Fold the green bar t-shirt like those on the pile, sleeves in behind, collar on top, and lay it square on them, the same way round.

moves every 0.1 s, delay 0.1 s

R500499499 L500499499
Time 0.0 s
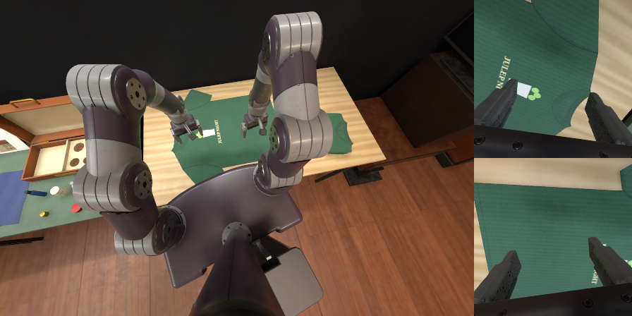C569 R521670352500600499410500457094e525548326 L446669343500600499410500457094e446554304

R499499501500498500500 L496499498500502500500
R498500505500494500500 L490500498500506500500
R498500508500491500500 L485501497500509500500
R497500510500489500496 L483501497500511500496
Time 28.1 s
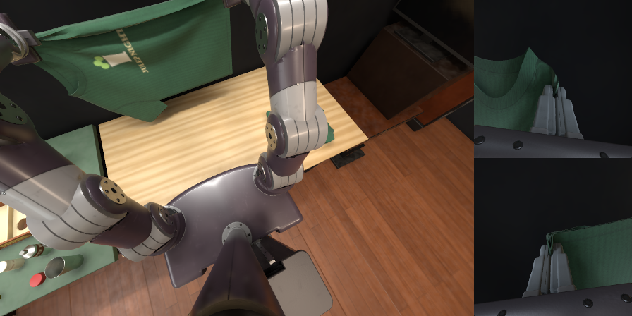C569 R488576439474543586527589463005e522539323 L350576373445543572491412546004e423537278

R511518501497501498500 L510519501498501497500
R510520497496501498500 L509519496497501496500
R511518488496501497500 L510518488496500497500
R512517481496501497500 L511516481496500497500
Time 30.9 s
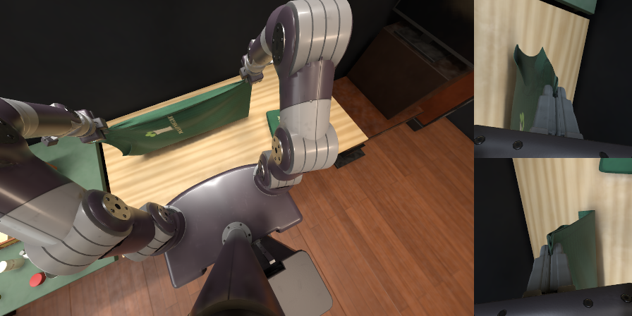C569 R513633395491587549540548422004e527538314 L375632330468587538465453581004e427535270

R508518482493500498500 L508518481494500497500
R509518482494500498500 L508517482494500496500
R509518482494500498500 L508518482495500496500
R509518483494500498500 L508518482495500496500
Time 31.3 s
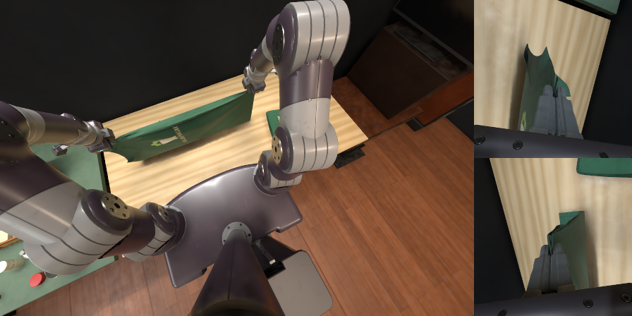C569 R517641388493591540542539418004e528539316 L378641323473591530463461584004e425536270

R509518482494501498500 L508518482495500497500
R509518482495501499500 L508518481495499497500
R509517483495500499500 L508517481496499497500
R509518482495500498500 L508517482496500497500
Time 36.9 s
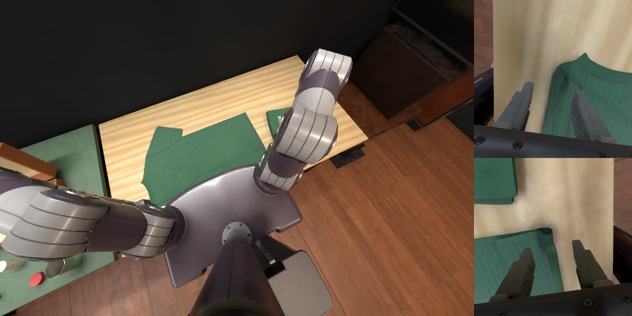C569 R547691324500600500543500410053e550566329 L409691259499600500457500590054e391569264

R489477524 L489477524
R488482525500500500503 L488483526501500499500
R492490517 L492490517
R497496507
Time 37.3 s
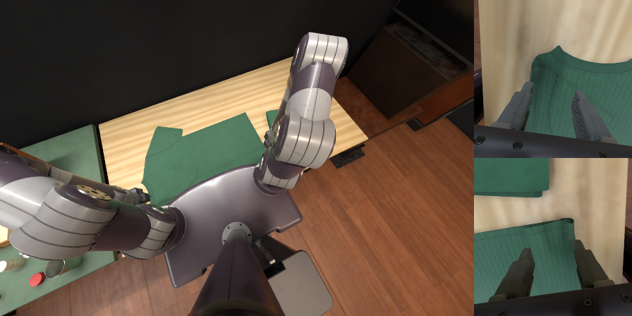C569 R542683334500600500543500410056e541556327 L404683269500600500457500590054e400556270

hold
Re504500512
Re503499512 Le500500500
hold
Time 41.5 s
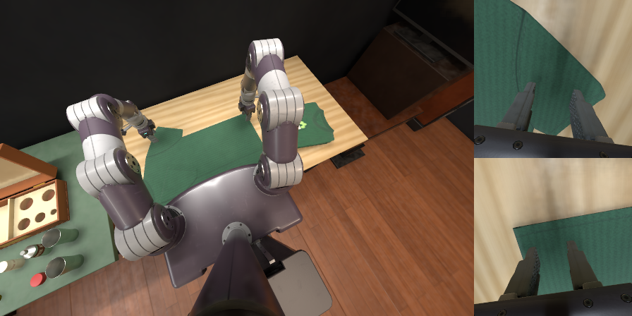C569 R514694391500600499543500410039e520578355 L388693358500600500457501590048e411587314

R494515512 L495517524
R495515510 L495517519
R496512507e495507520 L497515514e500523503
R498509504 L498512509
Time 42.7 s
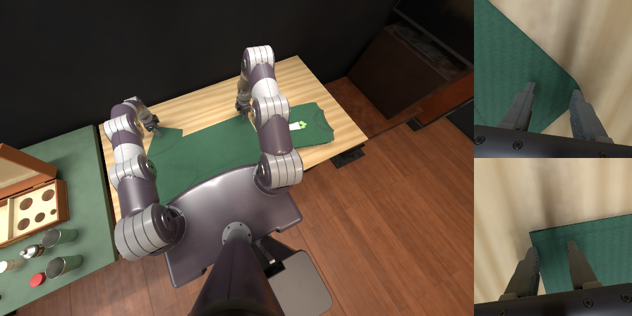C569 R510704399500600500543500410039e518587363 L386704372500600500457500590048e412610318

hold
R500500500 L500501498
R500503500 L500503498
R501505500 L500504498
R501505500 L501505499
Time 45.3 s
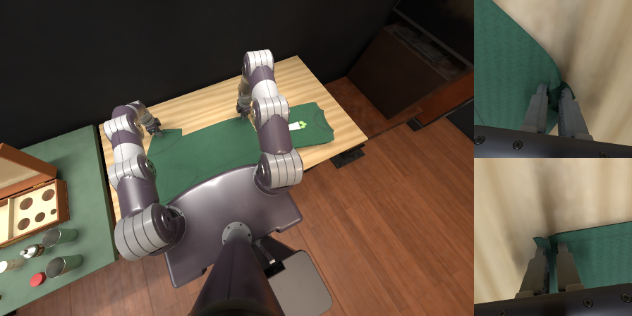C569 R512708398500600500543500410012e518590364 L386708370500600500457500590018e411610319

R502502496500500500497 L502502495500500500491
L502502496
R501502496500500500497 L502503495500500500497
R502502495 L503503495
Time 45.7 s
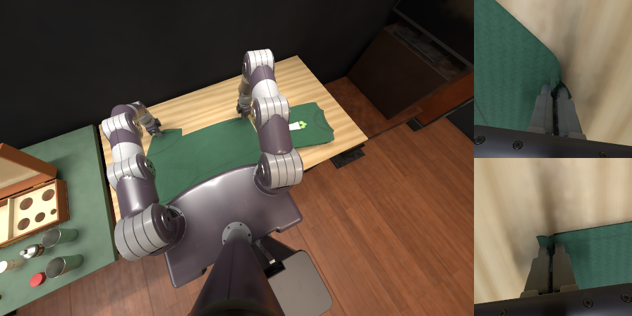C569 R512708398500600500543500410003e518590364 L387708369500600501457499590004e411609319

L503502494
R502502496 L502502494
R502502496 L502503495
R501502496
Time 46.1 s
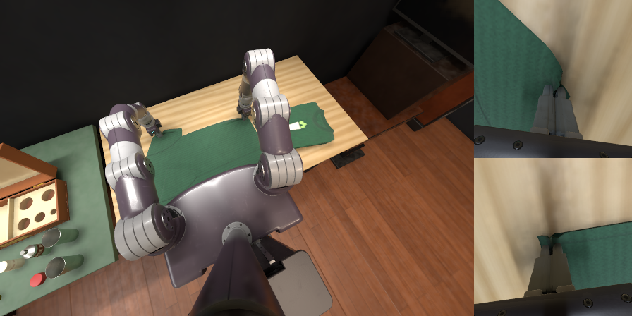C569 R513708397500600500543500410003e518589364 L387708368500600501457499590004e411607319

hold
hold
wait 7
R501499497 L501498496
R501496498 L501493496
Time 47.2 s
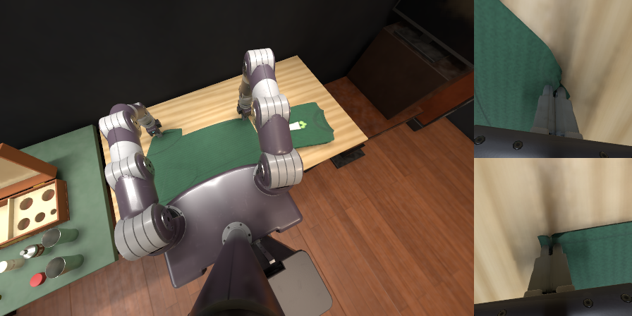C569 R513708397500600500543500410003e518589364 L387708368499600501457499590004e411606319

R501494498 L501488497
R500493498 L501485497
R501493498 L501482496
R501493498 L502480495
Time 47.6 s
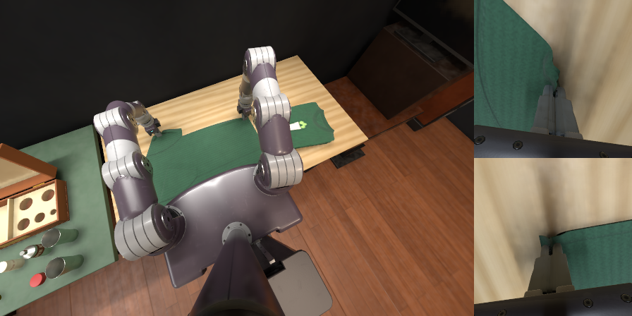C569 R513706396500600500543500410003e519587363 L388704366500600501457499590004e412601318

R501492498 L503479494
R501491497 L503479492
R502491497 L504478489
R502491496 L505477488
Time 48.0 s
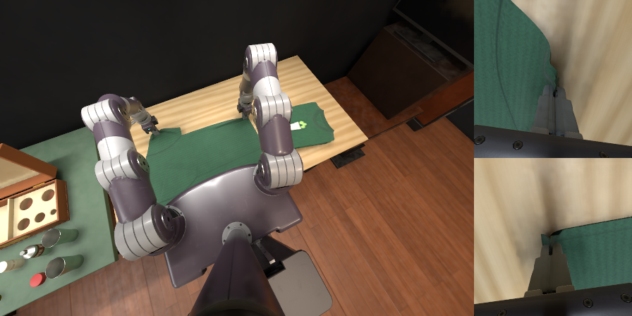C569 R513703395500600500543500410003e519584362 L389695364500600501457499590004e412591317

R502491495 L506478486
R502492495 L507479484
R503492494 L507480483
R503493494 L508481481
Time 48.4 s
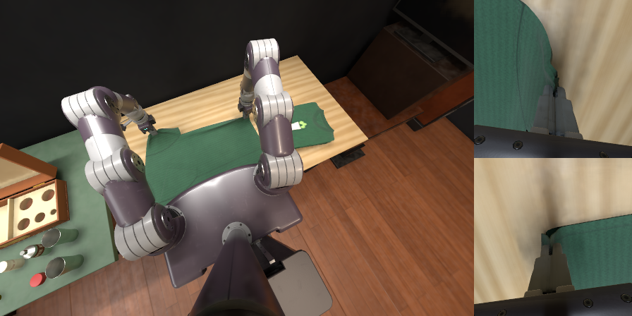C569 R514700394500600500543500410003e520581361 L391686359499600501457499590004e413579314

R503493494 L509483479
R503494493 L509484479
R503494492 L510486478
R503494492 L510487477
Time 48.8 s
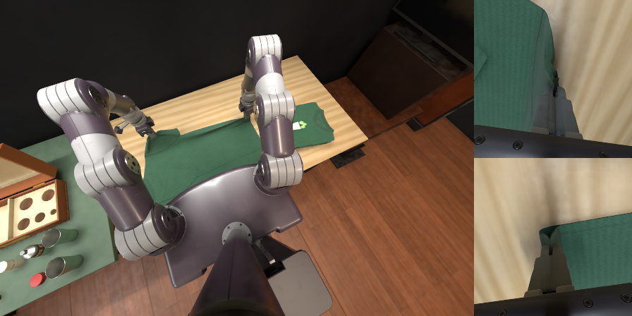C569 R515697392500600500543500410003e520577360 L395679351499600501457499590004e415568309

R503495492 L510489475
R504496492 L511491474
R504497492502500501500 L511493475500500500500
R504497492505500501500 L512495475501500501500
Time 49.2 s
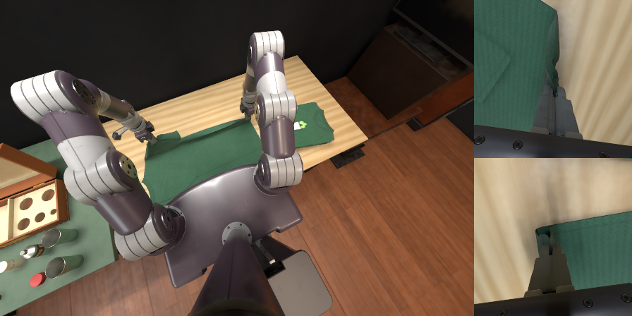C569 R517695389500600500543500410003e521574359 L400674341499600501457499590004e418559304

R504497492507500501500 L512496474502500501500
R504498491508500501500 L512498473503500501500
R504499492508500500500 L511500474504500502500
R503500492508500500500 L511502474504500502500
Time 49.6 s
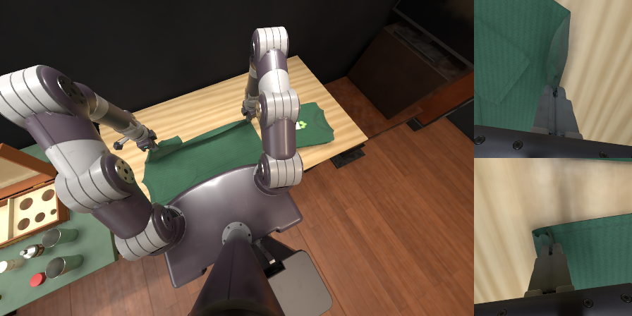C569 R518695386498600509543509410003e522571357 L405672330498600504457495590004e420553299

R502500492508500501500 L511504476503500501500
R503500493508500501500e503501494 L510505478503500501500e500499499
R503501493506500501500e503503494 L509506481503500501500e499499501
R502501494505500501500 L508506483502500501500e499502501
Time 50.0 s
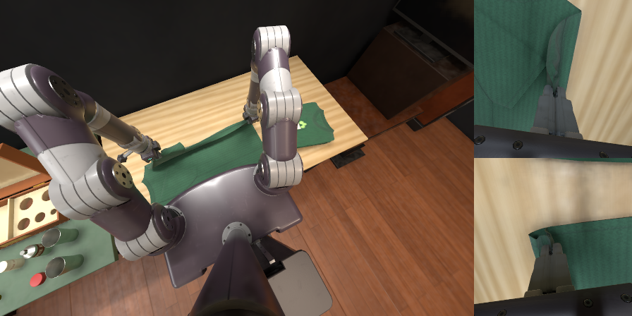C569 R520695383497598521542520412003e523570356 L409674320495599510457489590004e421550297

R501500497503500500500 L504503490e499502500
L501500496e499501500
Le499500500
R500499499
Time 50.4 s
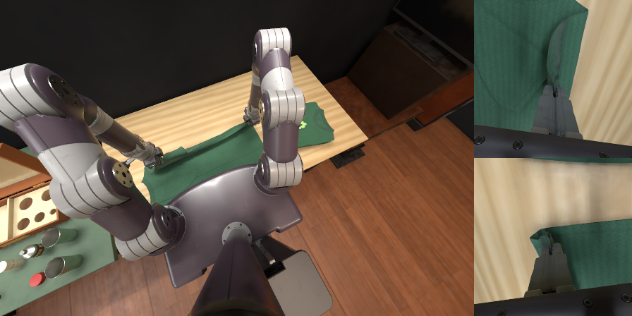C569 R520695382497597526542524413003e524571355 L411676316494599512458487590004e421550297

hold
hold
R501499498
R501499498501500500500
hold
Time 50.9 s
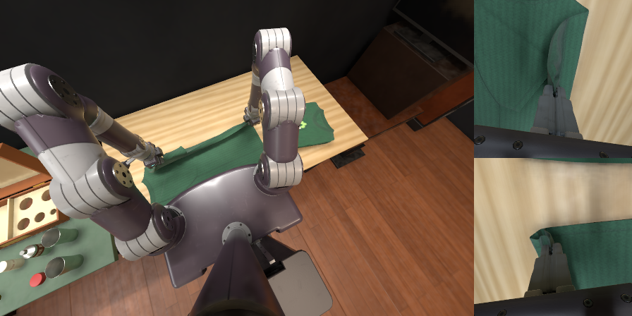C569 R520695381497597525542524413003e524571355 L411676316494599511458487590004e421550297

hold
R500499499
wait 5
R501500497502500501500 L503503493502500501500
R502501495505500501500 L506507487503500501500
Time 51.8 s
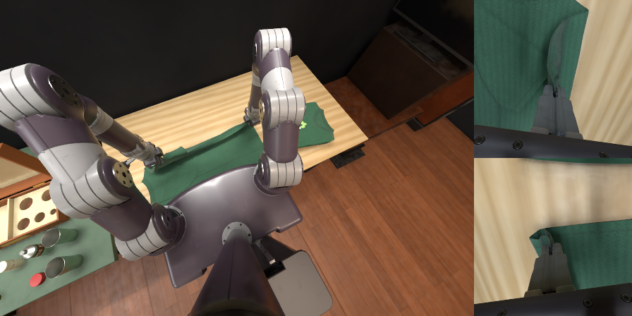C569 R520695381497596526542525413003e524571355 L411676316494599511458487590004e421550297

R502502494506500500500 L508509483503500501500
R502503494507500500500 L508511482503500502500
R502504494508500501500 L508513482503500502500
R503504495508500501500 L507514483503500502500
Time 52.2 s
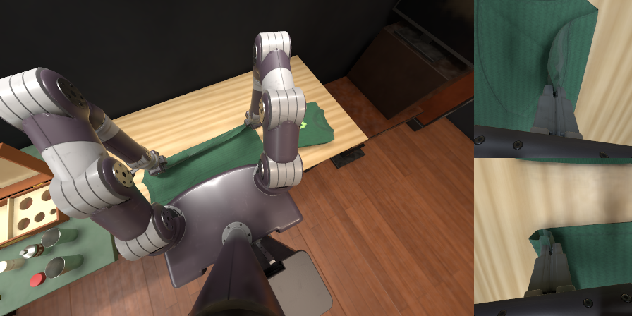C569 R521696379496593535542534416003e524572355 L415681309492598516458482589004e420554299

R503504495507500501500 L507515484504500502500
R502504495507500501500 L507516485504500501500
R501505495508500500500 L506517486503500501500
R501505495508500500500 L505517488503500502500
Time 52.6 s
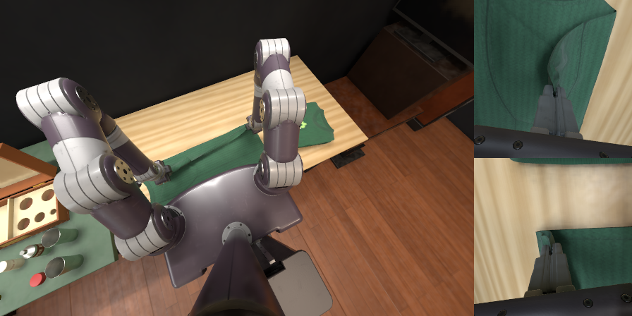C569 R522698378494589545542543420003e525577356 L418687303489597521458476588004e417563304

R501505497507500501500 L504517490503500502500
R502505497507500501500 L504517491503500502500
R501504497506500500500 L503516493503500501500
R501503498506500500500 L502514494503500501500
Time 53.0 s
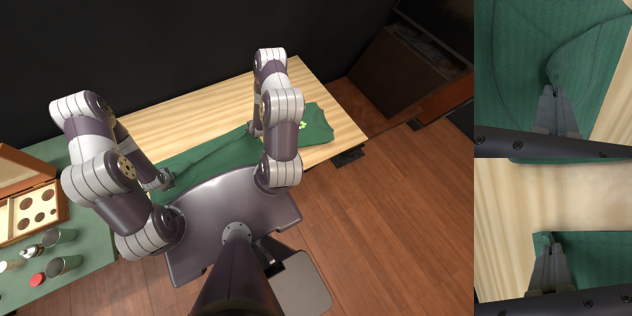C569 R523701376494584554541552425003e525584358 L419695299487596525459472587004e415575308

R500504498506500501500 L501514496503500501500
R500503498505500501500 L502513497502500501500
R501503498504500500500 L501511497502500501500
R501503499504500500500 L501509498502500501500
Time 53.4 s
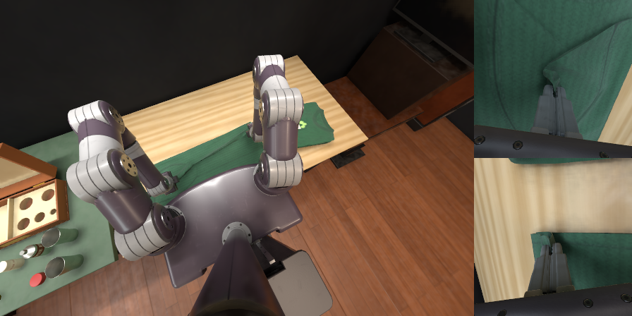C569 R523703376493579561541558429003e525590358 L420701298486595529460468586004e413585310

R500502499504500500500 L501507498
R500501499 L500505499501500501500
hold
L500501499
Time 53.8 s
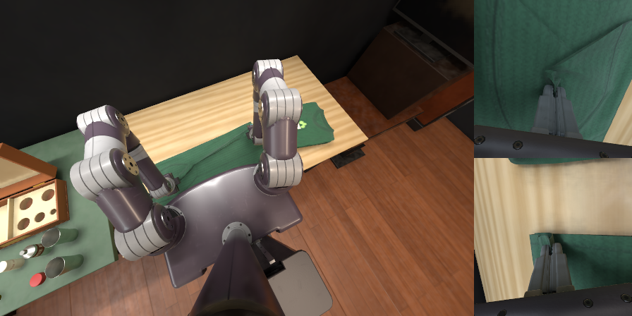C569 R523704376493577564541560432003e525593358 L420704297484594530460466585004e413591311

hold
Le503494491
Le503493491
Le502495493
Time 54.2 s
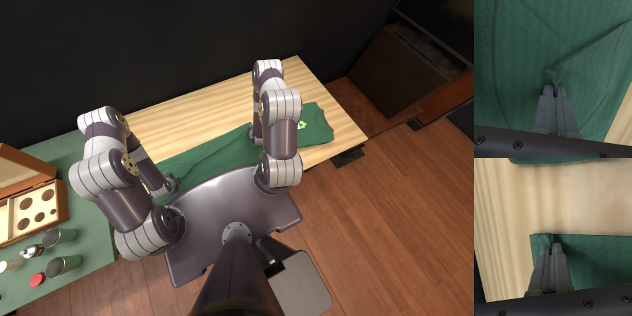C569 R523704376493577564541560431003e525593358 L420704297484594531460466585004e413591310

hold
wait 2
R500499498
R501499496
R502498495 Le501497495
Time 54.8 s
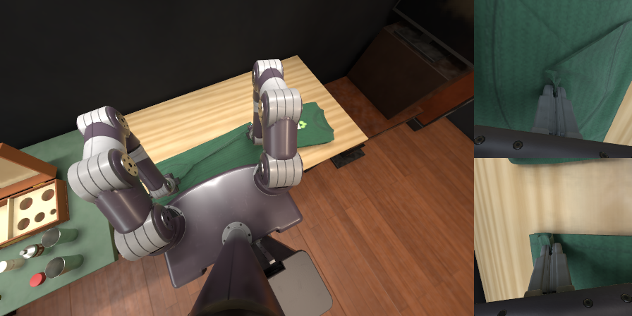C569 R523704375493577564541560431003e525593358 L420704297484594530460466585004e414591310

R503498493501501499500
R504498492
R504499491
R504499490500500499500
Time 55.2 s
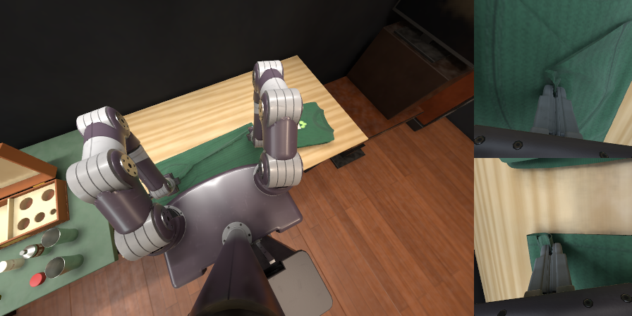C569 R524703373494576564541560432003e526594358 L420704297484594531460466585004e414590310

R505499489
R504500491
R503500493
R502500494500501499500
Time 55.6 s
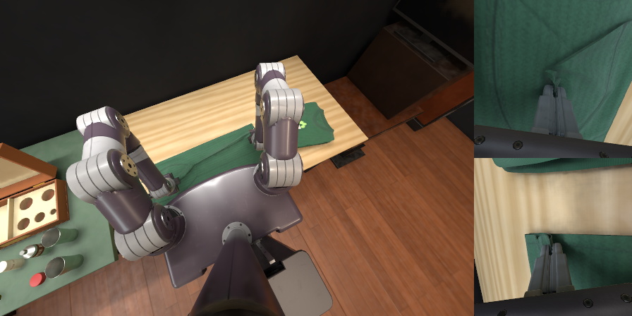C569 R526703369495577564541560432003e527595358 L420704297484594530460466585004e414590310

R502500495
hold
hold
hold
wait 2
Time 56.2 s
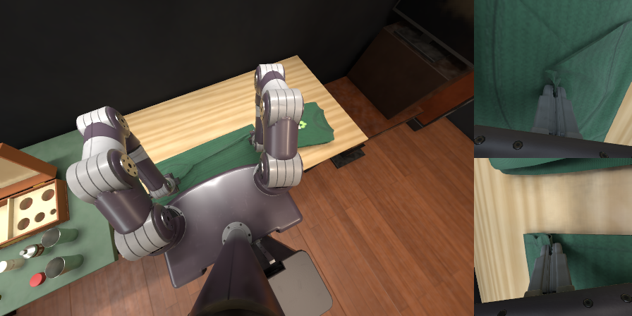C569 R527704368496577564541560431003e527596358 L420704297484594530460466585004e414590310

R500499500
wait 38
R500497499500500500509 L500499499499500500508
R500496498500500500519 L500499498498500499518
R501496497499500500500 L501499497497500498500
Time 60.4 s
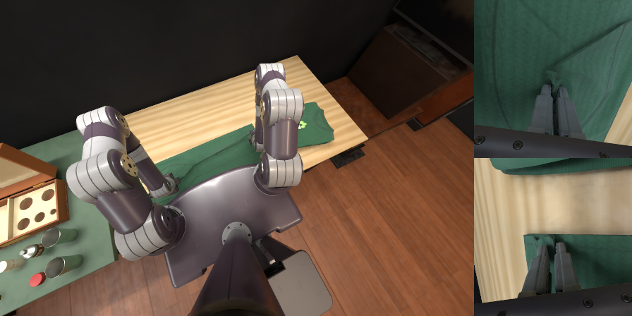C569 R527703368496577564541560431022e527596358 L420704297485594529460467585021e414590310

R502496495498500500509 L502498495496500498511
R503496493497500499500 L503498494495500498500
R504497492496500499507 L503498493495500497510
R504497491495500499500 L503499491494500497500
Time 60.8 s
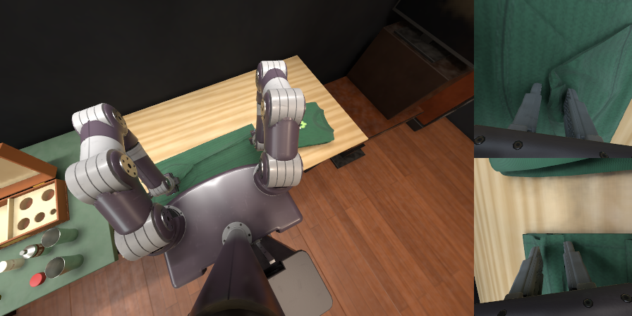C569 R528702366497579561542557429038e528593357 L421704295488596523459474587043e414587310

R504497490494500499504 L504499490494500497505
R505497490493500499500 L505499489494500497500
R505497489492500499500 L505499489494500497500
R505495489492501499500 L505499489494500497500
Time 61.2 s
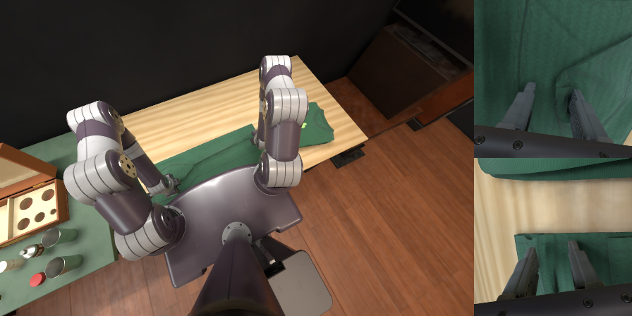C569 R530701362498585553543549424042e530589357 L423704291492599515458483589048e414585309

R505494489491501499504 L505497489494500497500
R504491490490500499500 L504494490494500497500
R503488490489500499500 L504490490495500497504
R501484491487500500500 L501485492496500498500
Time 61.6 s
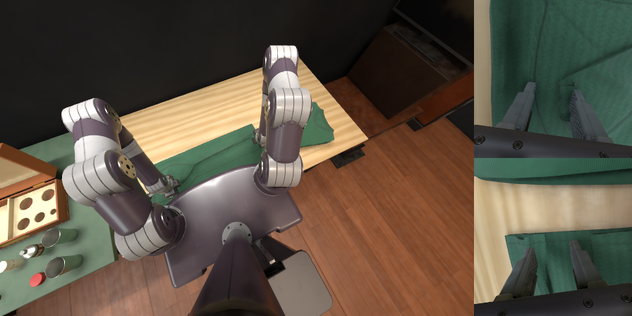C569 R531698358500591541543537418046e532581356 L425702287497600506457493590048e414582309

R500481493486500500506 L498481495496500498504
R498477494486500500500 L494476498497500498500
R495475494486500500504 L490472500498500499500
R493474494487500500500 L487470501e502460472
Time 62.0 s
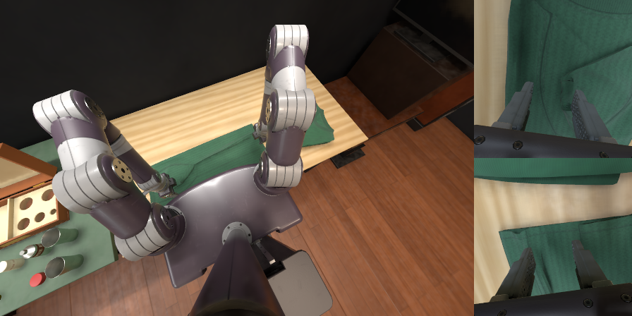C569 R531689355500598522543520412056e531566351 L423693286500600501457499590054e413571304

R492474495488500500500 L484470503499500500504e503461468
R492476495489500500500 L482472504e504466469
R492481496490500500504 L483476504e504473473
R494487498493500500500 L487483503
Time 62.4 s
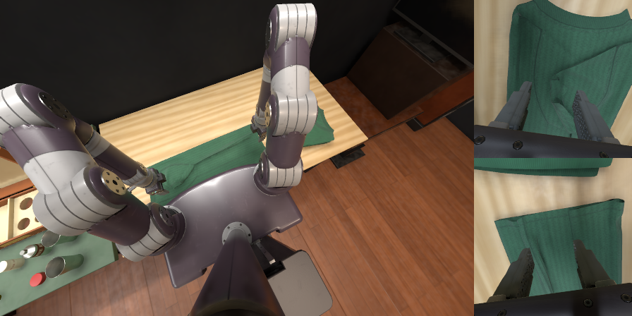C569 R528679353500600505543505410060e529553344 L417681288500600500457500590058e414555292

R496492499 L490489502
R498496499499500500500 L495494500
L499498499500500500503
hold
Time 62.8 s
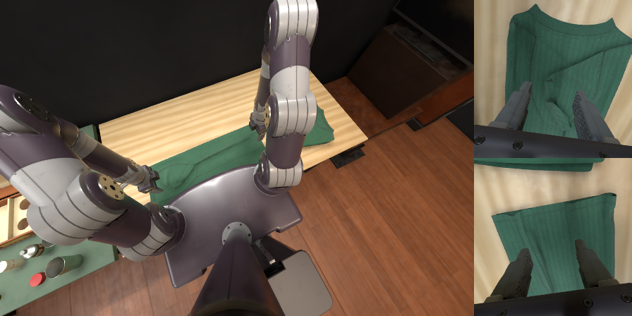C569 R526676352500600500543500410060e527550341 L413676288500600500457500590058e415550286

hold
L500499499
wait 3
B499498502
B497492506
